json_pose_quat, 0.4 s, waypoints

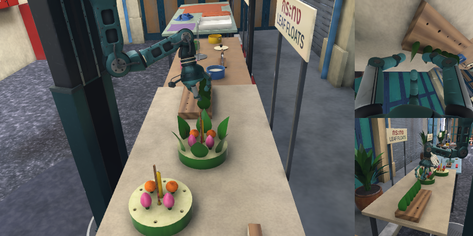R 291 224 137, 7 44 -89, -29 87 41, 43, tips 0 -30 152, 26 15 153, -26 15 152. Base. Camera 690 -760 629, -40 77 -50, 90 42 -8
{"arm": {"position": [0.291, 0.224, 0.137], "rotation": [0.068, -0.136, 0.963, 0.221], "gripper": 0.043, "thumb": [0.000, -0.030, 0.152], "index": [0.026, 0.015, 0.153], "middle": [-0.026, 0.015, 0.152]}, "base": [0.000, 0.000, 0.000]}

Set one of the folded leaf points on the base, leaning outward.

{"arm": {"position": [0.293, 0.237, 0.115], "rotation": [0.067, -0.135, 0.963, 0.225], "gripper": 0.035, "thumb": [0.000, -0.026, 0.152], "index": [0.022, 0.012, 0.153], "middle": [-0.022, 0.013, 0.152]}}
